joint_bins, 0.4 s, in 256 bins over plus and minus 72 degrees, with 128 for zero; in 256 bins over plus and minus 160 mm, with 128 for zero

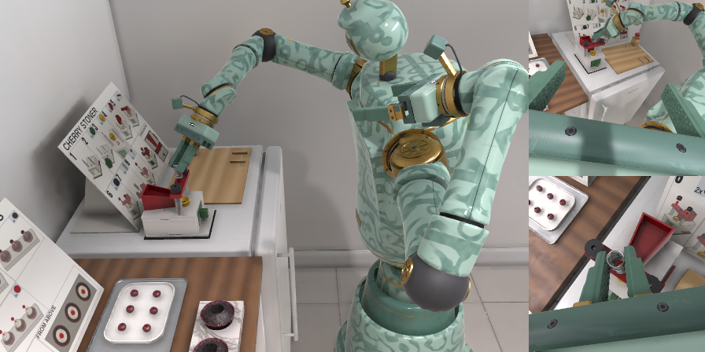R joints 118 31 -104 102 -121 52 30, 609 -28 183, 56 45 -70, 63 -78 0, 18. L joints 83 74 36 131 -84 123 -3, 188 285 455, 66 -68 -33, -72 -70 1, 110. Torso joints 255. Base. Camera 404 1105 831, -1 -85 -53, -100 5 -7

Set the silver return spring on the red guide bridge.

126 128 127 129 126 127 130 0 128 128 128 128 128 128 128 255 128 128 128 128
